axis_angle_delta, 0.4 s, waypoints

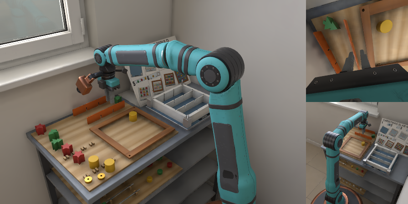R 724 -225 99, -1 -1 -100, -92 38 0, 20. Camera 114 743 753, 32 -80 -51, -93 -38 1

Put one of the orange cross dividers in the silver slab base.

position: 2.1 0.7 -0.9; rotation: 0.38 -0.91 0.15 0.4
